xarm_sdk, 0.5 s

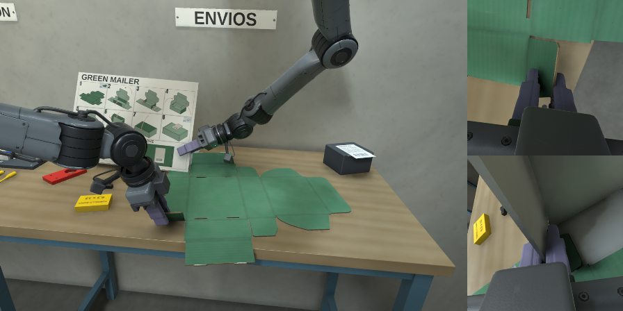R 408 -90 68, 25 87 -42, 76 -44 -47, 8. L 100 31 41, 16 -32 -94, -90 35 -27, 17. Base. Camera -491 109 435, 85 -36 -38, -38 -92 3
right.set_servo_cartesian([408.2, -89.9, 68.1, -131.6, -51.1, 18.6])
right.set_gripper_position(75)
left.set_servo_cartesian([99.7, 31.0, 41.3, -163.9, -13.2, -114.8])
left.set_gripper_position(156)
base.move(0.0, 0.0, 0.0)

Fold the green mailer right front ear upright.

right.set_servo_cartesian([403.2, -88.0, 66.8, -130.6, -50.6, 17.6])
right.set_gripper_position(3)
left.set_servo_cartesian([109.4, 26.2, 31.9, -174.3, -5.4, -111.5])
left.set_gripper_position(83)
base.move(0.0, -0.1, 0.0)
